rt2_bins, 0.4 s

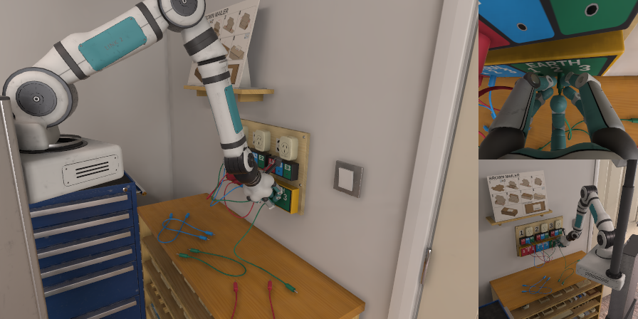R 603 -267 199, 72 -3 -69, -69 -17 -71, 21, tips 0 -18 147, 18 -6 147, 10 13 146, 12 -17 93, -16 -5 147. Camera -250 -697 593, 81 53 -26, 55 -84 2

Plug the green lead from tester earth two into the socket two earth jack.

0 123 129 132 128 128 128 221 128 128 128 128 128 128 128 128 128 128 128 128 128 128 128
